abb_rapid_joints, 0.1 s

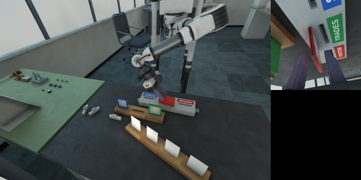R joints -35 110 107 112 94 98 28, 704 -15 88, 12 56 -82, -98 22 1, 32. Torso joints 612. Base. Camera 1205 16 523, -74 -27 -62, -27 96 -9
MoveAbsJ [-34.6,109.7,107.4,112.3,94.0,98.1,28.3], vmax, fine, tool0;
g_MoveTo 31.7;
Set_torso [611.7];
Set_base [0.0,0.0,0.0];

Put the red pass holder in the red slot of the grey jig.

MoveAbsJ [-34.4,109.3,107.9,112.2,94.5,97.8,28.1], vmax, fine, tool0;
Set_base [-0.2,-0.1,0.0];
